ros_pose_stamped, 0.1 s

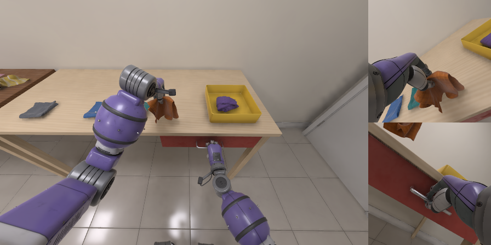R 519 -133 704, 71 -1 -71, 71 0 71, 0, tips 16 42 123, 24 50 123, 4 50 122, -12 51 121. L 602 98 963, 24 0 -97, -97 0 -24, 3, tips 15 -38 124, 21 -55 126, 4 -55 125, -13 -50 122. Base. Head 0 48. Camera 173 0 1291, 67 0 -74, 0 -100 0
right_pose: {position: {x: 0.5189, y: -0.1330, z: 0.7043}, orientation: {x: 0.654, y: 0.654, z: 0.268, w: 0.272}}
right_gripper: {position: 0.0000}
right_thumb: {thumb_x: 0.0156, thumb_y: 0.0423, thumb_z: 0.1227}
right_index: {index_x: 0.0237, index_y: 0.0503, index_z: 0.1230}
right_middle: {middle_x: 0.0040, middle_y: 0.0502, middle_z: 0.1224}
right_ring: {ring_x: -0.0118, ring_y: 0.0514, ring_z: 0.1215}
left_pose: {position: {x: 0.6021, y: 0.0982, z: 0.9629}, orientation: {x: -0.701, y: 0.703, z: -0.088, w: 0.085}}
left_gripper: {position: 0.0028}
left_thumb: {thumb_x: 0.0151, thumb_y: -0.0375, thumb_z: 0.1244}
left_index: {index_x: 0.0213, index_y: -0.0552, index_z: 0.1257}
left_middle: {middle_x: 0.0038, middle_y: -0.0554, middle_z: 0.1251}
left_ring: {ring_x: -0.0127, ring_y: -0.0498, ring_z: 0.1218}
base: {forward: 0.0000, left: 0.0000, turn_left: 0.000}
head: {pan: 0.002, tilt: 0.837}

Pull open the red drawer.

right_pose: {position: {x: 0.5186, y: -0.1322, z: 0.7079}, orientation: {x: 0.654, y: 0.653, z: 0.269, w: 0.272}}
right_thumb: {thumb_x: 0.0189, thumb_y: 0.0685, thumb_z: 0.1093}
right_index: {index_x: 0.0201, index_y: 0.0385, index_z: 0.1171}
right_middle: {middle_x: 0.0041, middle_y: 0.0484, middle_z: 0.1215}
right_ring: {ring_x: -0.0114, ring_y: 0.0483, ring_z: 0.1200}
left_pose: {position: {x: 0.6015, y: 0.0985, z: 0.9632}, orientation: {x: -0.701, y: 0.703, z: -0.088, w: 0.085}}
left_gripper: {position: 0.0008}
left_thumb: {thumb_x: 0.0152, thumb_y: -0.0397, thumb_z: 0.1238}
left_index: {index_x: 0.0211, index_y: -0.0537, index_z: 0.1249}
left_middle: {middle_x: 0.0039, middle_y: -0.0546, middle_z: 0.1248}
left_ring: {ring_x: -0.0120, ring_y: -0.0502, ring_z: 0.1212}
base: {forward: 0.0001, left: 0.0000, turn_left: 0.000}
